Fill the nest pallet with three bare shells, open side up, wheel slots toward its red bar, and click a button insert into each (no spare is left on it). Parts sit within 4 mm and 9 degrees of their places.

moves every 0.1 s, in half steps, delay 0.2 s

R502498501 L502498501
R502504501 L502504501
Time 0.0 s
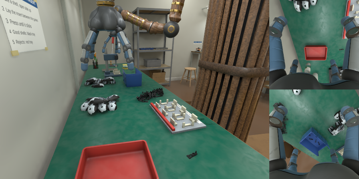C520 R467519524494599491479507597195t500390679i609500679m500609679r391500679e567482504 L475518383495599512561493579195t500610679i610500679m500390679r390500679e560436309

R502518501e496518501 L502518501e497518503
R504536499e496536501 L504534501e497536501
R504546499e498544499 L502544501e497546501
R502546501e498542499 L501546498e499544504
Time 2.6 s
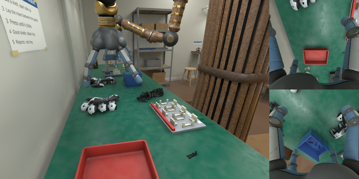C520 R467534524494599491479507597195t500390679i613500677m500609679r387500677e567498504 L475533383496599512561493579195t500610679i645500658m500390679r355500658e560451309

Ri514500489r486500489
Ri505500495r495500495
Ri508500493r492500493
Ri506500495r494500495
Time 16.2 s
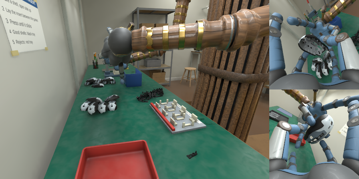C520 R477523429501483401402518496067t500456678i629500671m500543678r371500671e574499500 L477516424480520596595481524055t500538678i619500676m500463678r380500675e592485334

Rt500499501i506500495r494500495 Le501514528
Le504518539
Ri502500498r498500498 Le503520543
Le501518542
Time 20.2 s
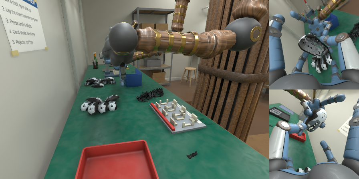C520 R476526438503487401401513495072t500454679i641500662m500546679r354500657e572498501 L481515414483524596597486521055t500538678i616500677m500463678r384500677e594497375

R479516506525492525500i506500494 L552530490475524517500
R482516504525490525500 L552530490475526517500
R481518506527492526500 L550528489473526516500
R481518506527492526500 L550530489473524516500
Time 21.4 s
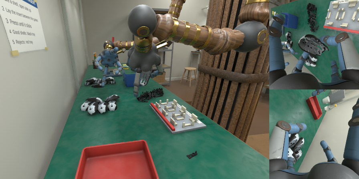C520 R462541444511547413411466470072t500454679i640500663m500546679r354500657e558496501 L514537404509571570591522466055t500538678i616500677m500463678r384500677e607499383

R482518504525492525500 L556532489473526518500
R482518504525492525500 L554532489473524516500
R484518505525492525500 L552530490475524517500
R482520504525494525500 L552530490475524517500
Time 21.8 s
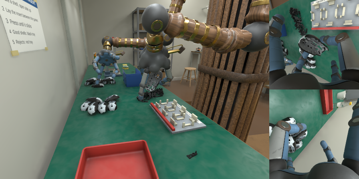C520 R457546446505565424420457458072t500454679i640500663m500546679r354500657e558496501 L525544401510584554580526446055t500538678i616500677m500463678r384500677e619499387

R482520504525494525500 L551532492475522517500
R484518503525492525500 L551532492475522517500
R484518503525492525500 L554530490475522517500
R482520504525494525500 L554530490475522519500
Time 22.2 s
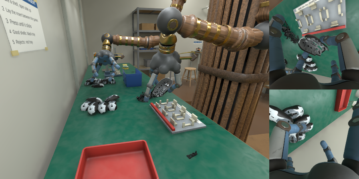C520 R452552447496578438432452444072t500454679i640500663m500546679r354500657e559496500 L536552398506593536565524428055t500538678i616500677m500463678r384500677e634497391

R482520504525494525500 L554532490475522519500
R484520505525494527500 L554532490475522517500
R484520503525492527500 L554532490475522517500
R484522503525492525500 L551536492475522517500
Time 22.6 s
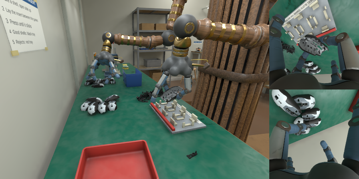C520 R447556449484587453445453431072t500454679i640500663m500546679r354500657e562497498 L547559395497598518548517414055t500538678i616500677m500463678r384500677e653491392

R482522504525494525500 L551544492475522517500
R482528504525494527500 L542558493480518515500
R484536503523494525500 L529564495486512510500
R491550503519494519500 L515552499
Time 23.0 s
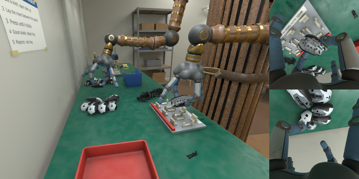C520 R442562451469590469459458419072t500454679i640500663m500546679r354500657e566497497 L558567392486599501530505405055t500538678i616500677m500463678r384500677e670483389

R493558502512496515500 L508536503
R497552503506498508500 L502518501499500502500
R501536503 L502504501
R503516503
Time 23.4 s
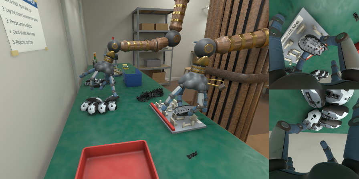C520 R439572452457588480469465412072t500454679i640500663m500546679r354500657e568498496 L561579391482598496525500403055t500538678i616500677m500463678r384500677e674481387

R504504501500502500500
hold
hold
R501502503497496497500t500502499m500498499 Lt500494498i499500500
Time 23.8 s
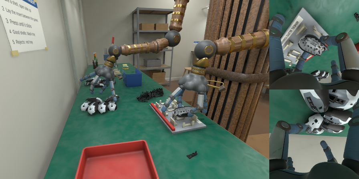C520 R439577452456588481469465412072t500454679i640500663m500546679r354500657e568498496 L561580391481598495525500403055t500538678i616500677m500463678r384500677e674481387

R501508504492492491500t500504499i504500497m500494499r503500503 Lt500495499m501509497
R502514507490490486500t500502500i506500495m500498500r499500500 Lt500496499i501500500m501507497r499500499
R502518507487486481500t500503499i504500496m500496499r502500502 Lt500496499i504500499m500506498r497500498
R501518509485482480500t500500501i503500497m500501500r499500499 Lt500497499i506500498m499505498r494500497
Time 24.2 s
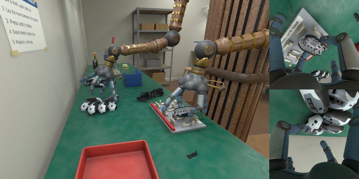C520 R439578452459588477470464412068t500456679i641500662m500544679r354500658e566497497 L561580391481598495525500403056t500538679i615500677m500463678r384500677e674481387

R501520511484482478500 L502502501i506500497r493500497
R501520511484484478500 L504516499499500502500i506500497m500504499r493500497
R499520508485486482500 L505528497501500504500i506500496r494500497
R501524498489490488500 L505532497501500504500i505500497r495500497
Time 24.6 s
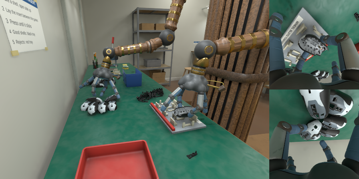C520 R440583453476590464475458413066t500457679i645500658m500542678r356500660e556495498 L561580391481598495525500403057t500539679i621500675m500463678r379500675e674481387

R501528490496494492500t500500499 L504528499i504500497r496500497
R499526489 L503522499i503500498r497500498
R499520491 L502516501
R500508494500500500500 L502508501t500497499i502500499r498500499
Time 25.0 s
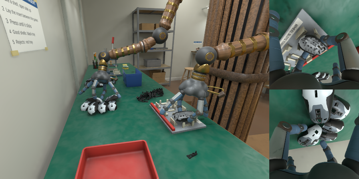C520 R440589453488589455478454414066t500457679i646500658m500543678r356500660e546492498 L562586391479598495525501403057t500539679i627500671m500462679r373500671e674481387

Li502500499r498500499
Rt500499501
Rt500501501m500498501 Lt500498499m500503499
Rt500507501m500493501 Lt500499500m500501500r501500500
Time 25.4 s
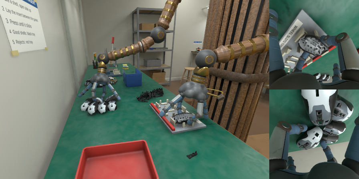C520 R439591452489589455478454414066t500457678i646500658m500543678r356500660e543491498 L562589391479598495525501403057t500539679i630500669m500462679r370500669e673482387

Rt500501500m500499500r498500498 Lt500501500i499500500m500499500
Rt500504499i496500504m500494498r501500500 Lt500501500m500499500
Rt500504499i492500506m500494498r503500502 Lt500502500m500498500
Rt500505499r503500502 Lt500503500m500498500
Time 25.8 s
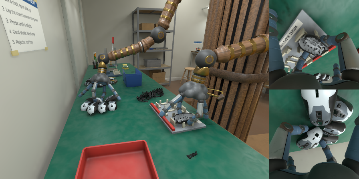C520 R439591452489589455478454414058t500462679i646500658m500539679r356500660e543491498 L562589391479598495525501403059t500540679i630500669m500461679r370500669e673482387

Ri494500504 Lt500503500m500497500
Ri494500504r498500498
Ri496500503 Li507500496r493500496
Ri496500503r496500497 Li509500494r489500493
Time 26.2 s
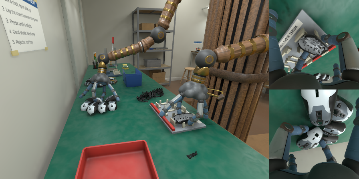C520 R439591452489589455478454414055t500463679i637500664m500538679r365500667e543491498 L562589391479598495525501403064t500543679i630500669m500459679r370500669e673482387

L502498501i511500492m500499500r489500492
R502486501 L502488501i509500493r492500493
R502472501 L503474499t500502500i507500494m500498500r494500495
R502462501 L503462499m500497500
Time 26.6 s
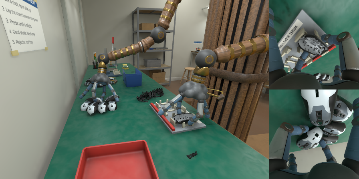C520 R439591452489589455478454414055t500463679i633500667m500538679r366500667e543491498 L562588391479598495525501403066t500544679i638500664m500457679r360500663e673482387

R501452498 L500454500502500501500i503500498
R506438496496498499500 L490442499506500500500
R513426492491498497500 L476432496515500501500e494504500
R527418484483496494500 L460438495525498500500
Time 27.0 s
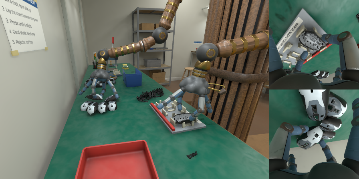C520 R439584452489589455478454414055t500463679i632500668m500538679r364500666e546492498 L562581391479598496525501403071t500545679i645500658m500455679r354500658e676480386

R540416475473492491500 L449450494532498498500
R549422472468488489500 L444456492534498499500
R552426471464488488500 L442456491536498499500
R552430469464490488500 L444458492536498499500
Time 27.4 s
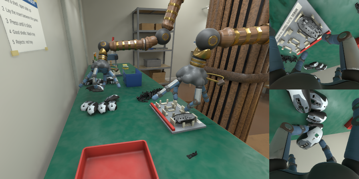C520 R445566448493583445478445419055t500463679i632500668m500538679r364500666e552494499 L554568391479597512526518405072t500546679i646500657m500454679r354500658e671483386

R552428469464488488500 L446458492536498499500
R553428467463488485500 L446458492536498499500
R553428467463488485500 L444458492535498501500
R552430469464488488500 L444460492535498501500
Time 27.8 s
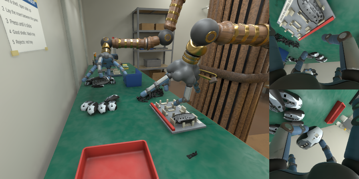C520 R456550440504567426479428434055t500463679i632500668m500538679r364500666e557496500 L541558390479590538528542414072t500546679i646500658m500454679r354500658e657490385

R552428469464488488500 L446460492536498499500
R553428467462490487500 L446458492536498499500
R554430465462490487500 L445458494536498499500
R554432463464488488500 L445460494536498499500
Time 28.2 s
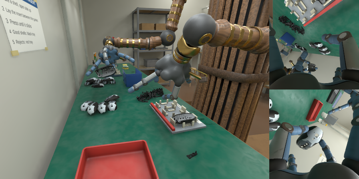C520 R468533433516545412477415453055t500463679i632500668m500538679r364500666e561496500 L528549389479577560529564429072t500546679i646500658m500454679r354500658e640496384

R552436458466490489500 L446460492535498501500
R546452450473492491500 L446460492534498501500
R539470446481494494500 L445460494534498499500
R528484454489496496500 L444460496536498499500
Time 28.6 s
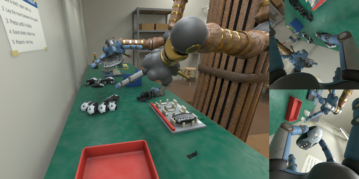C520 R479518424525519405472408474055t500463679i632500668m500538679r364500666e566497499 L515539388478557579530581450072t500546679i646500658m500454679r354500658e623498382

R517496468 L445462494536496499500
R508500484 L445462494534496499500
R504498495 L446460497534498501500
L447460501534498501500
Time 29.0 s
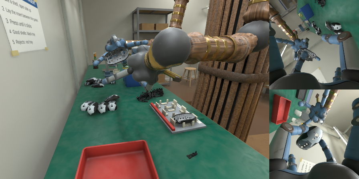C520 R485514414529511405470407480055t500463679i632500668m500538679r364500666e568498498 L503530387477534591532591474072t500546679i646500658m500454679r354500658e607498378

L447462508534496501500
L453468522527496501500
L460478537519498500500
L474486540511500499500
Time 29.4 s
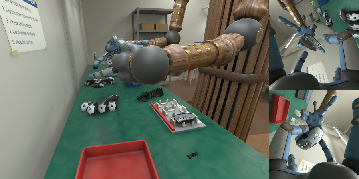C520 R485514413528510405470407481055t500463679i632500668m500538679r364500666e568498498 L490520388476509597533594499072t500546679i646500658m500454679r354500658e594497375

L487494532504498499500
L498498518
hold
hold
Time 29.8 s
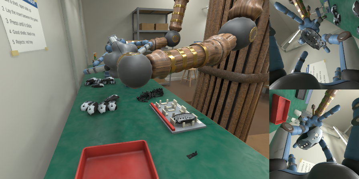C520 R485514413528510405470407481055t500463679i632500668m500538679r364500666e568498498 L483517395475500597534594508072t500546679i646500658m500454679r354500658e591496376

hold
Rt500504498i499500501m500494498 L497498514
Rt500507497i495500503m500489496r500500499 L494498530
Rt500508497i492500505m500488496r503500502 L494498536500502500500
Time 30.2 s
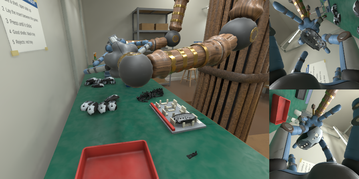C520 R485514413528510405470407481055t500463679i632500668m500538679r364500666e568498498 L483517396474500597533594509072t500546679i646500658m500454679r354500658e592496376

Ri492500505r503500502 L495498534
Ri491500505r501500501 L495498528
Ri492500504 L497500522
Ri494500503r499500499 L500500513
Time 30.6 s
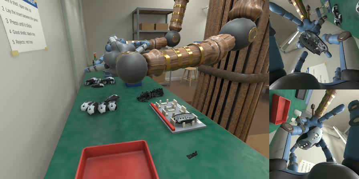C520 R485514413528510405470407481053t500463678i624500673m500536678r371500671e568498498 L481517404476500597534594508072t500546679i646500658m500454679r354500658e592497377

hold
Ri497500501r501500500 L502498501
Rr504500502 Lt500493500m500506500
Rr506500503 Lt500488500m500512500
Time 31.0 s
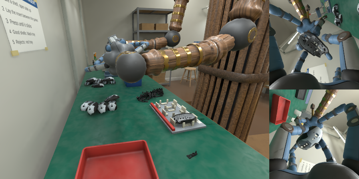C520 R485514413528510405470407481053t500463678i618500676m500536678r371500671e568498498 L481517406475500597534594508072t500546679i646500658m500454679r354500658e593497378

Rr507500504 Lt500496499i499500500m500505499
Lt500495497i497500503m500508497r503500502
Rr505500503 Lt500492496i492500506m500511495r507500506
Lt500492497m500510496r508500506
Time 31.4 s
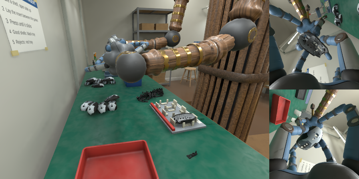C520 R485514413528510405470407481053t500464678i615500677m500536678r377500674e568498498 L481517406475500597534594508058t500539679i645500658m500461679r355500658e593497378

Rt500504499m500494498r501500500 Li490500508r508500506
Rt500499500m500499500r498500499 Li494500504r508500506
Rt500499500m500501500 Li497500502r508500505
Rt500498500m500502500 Lr508500505
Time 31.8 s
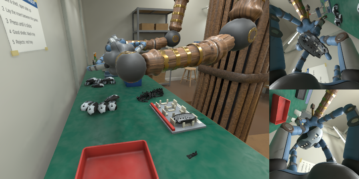C520 R485514413528510405470407481053t500463679i616500677m500537679r381500676e568498498 L481517406475500597534594508055t500537678i632500669m500463678r364500665e593497378

Rt500498500m500502500 Li502500499r508500505
Rt500497500m500503500 Lr508500505
Rt500494500i513500494m500507500r490500494 Lr509500505
Rt500494500i517500491r486500491
